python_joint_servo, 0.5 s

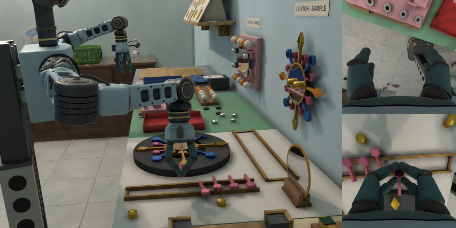R joints 112 92 -119 120 -104 94 48, 352 -440 66, -8 -23 -97, -94 33 0, 0, tips 19 -6 130, 19 5 130, -19 10 131, -19 -9 131. L joints 154 83 -134 112 103 -106 118, 382 394 227, 0 0 -100, 0 -100 0, 112, tips 19 66 131, 19 -66 131, -19 -66 131, -19 66 131. Torso joints 710. Base. Camera 53 -1240 488, 31 90 -29, 94 -34 -4
right.servo_j([1.955, 1.605, -2.085, 2.100, -1.811, 1.645, 0.846])
right.gripper.move(0.000)
right.move_thumb(0.019, -0.006, 0.130)
right.move_index(0.019, 0.005, 0.130)
right.move_middle(-0.019, 0.010, 0.131)
right.move_ring(-0.019, -0.009, 0.131)
left.servo_j([2.680, 1.455, -2.336, 1.956, 1.803, -1.844, 2.057])
left.gripper.move(0.112)
left.move_thumb(0.019, 0.066, 0.131)
left.move_index(0.019, -0.066, 0.131)
left.move_middle(-0.019, -0.066, 0.131)
left.move_ring(-0.019, 0.066, 0.131)
torso.move(0.710)
base.move(0.000, 0.000, 0.000)

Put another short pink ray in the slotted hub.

right.servo_j([1.886, 1.216, -2.036, 2.101, -1.589, 1.612, 1.450])
right.move_thumb(0.019, -0.006, 0.129)
right.move_index(0.019, 0.004, 0.129)
right.move_middle(-0.019, 0.005, 0.129)
right.move_ring(-0.019, -0.004, 0.129)
left.servo_j([2.680, 1.457, -2.336, 1.957, 1.801, -1.844, 2.057])
